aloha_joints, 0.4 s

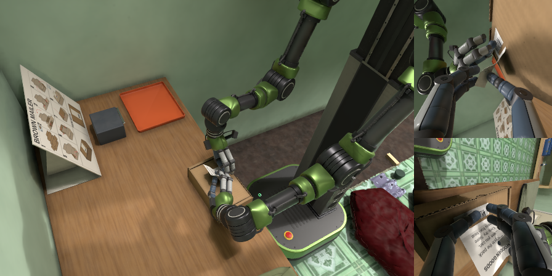R joints -15 12 95 2 -107 -78, 511 -9 84, -4 66 -75, -5 75 67, 9, tips 0 -12 145, 12 14 147, -12 14 147. L joints 1 26 60 49 -86 -134, 566 20 118, -39 -91 -14, 51 -9 -85, 12, tips 0 15 146, 12 -14 147, -12 -13 147. Torso joints 652. Base. Camera 915 513 1019, -34 -56 -76, -88 46 5
[0.016, 0.452, 1.042, 0.861, -1.504, -2.342, 0.09, 0.000, 0.015, 0.146, 0.012, -0.014, 0.147, -0.012, -0.013, 0.147, -0.259, 0.205, 1.662, 0.031, -1.862, -1.366, 0.07, 0.000, -0.012, 0.145, 0.012, 0.014, 0.147, -0.012, 0.014, 0.147, 0.652, 0.000, 0.000, 0.000]

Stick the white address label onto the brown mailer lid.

[0.019, 0.501, 0.953, 0.863, -1.480, -2.374, 0.09, 0.000, 0.015, 0.145, 0.012, -0.014, 0.147, -0.012, -0.013, 0.146, -0.259, 0.205, 1.650, 0.032, -1.851, -1.366, 0.18, 0.000, -0.026, 0.149, 0.012, 0.015, 0.147, -0.012, 0.014, 0.147, 0.651, 0.000, 0.000, -0.001]
